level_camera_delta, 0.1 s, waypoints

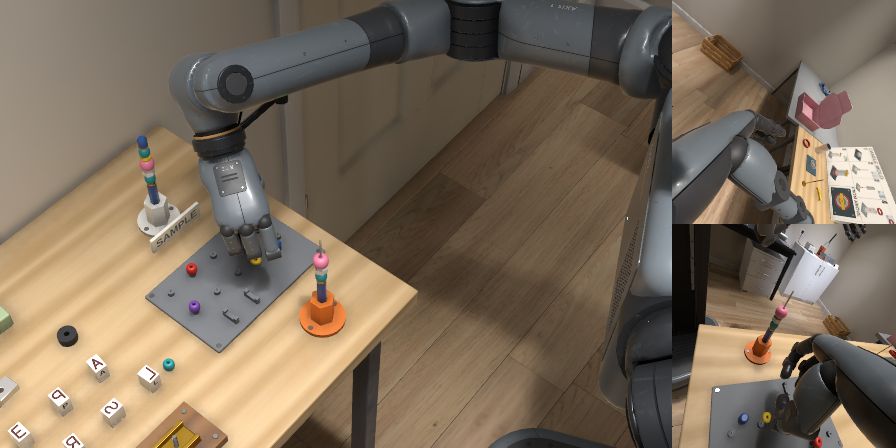R -95 1028 812, 12 99 4, 22 1 -98, 10, tips 17 27 108, 26 64 108, 6 44 75, -13 40 67. L 48 756 215, -85 27 46, 34 -39 86, 96, tips 17 13 122, 29 -106 123, 6 -107 125, -18 -107 121. Base. Camera 1099, 0 77 63, 100 0 0

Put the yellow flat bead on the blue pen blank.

R490524509498486510499t500501499i500501500m500500500r500501500 L500500500 B501500500
